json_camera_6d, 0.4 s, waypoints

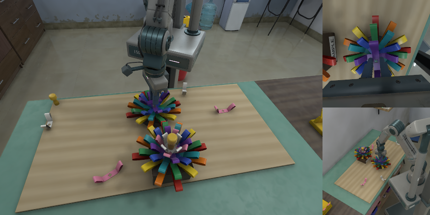R -26 -30 625, -4 68 74, -40 -69 61, 17. Base. Camera 545, 4 -67 -74
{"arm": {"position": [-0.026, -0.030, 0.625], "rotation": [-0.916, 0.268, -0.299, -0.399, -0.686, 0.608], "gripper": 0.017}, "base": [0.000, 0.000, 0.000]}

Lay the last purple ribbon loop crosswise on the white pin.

{"arm": {"position": [-0.026, -0.018, 0.638], "rotation": [-0.916, 0.269, -0.299, -0.400, -0.686, 0.608], "gripper": 0.012}, "base": [0.000, 0.000, 0.001]}
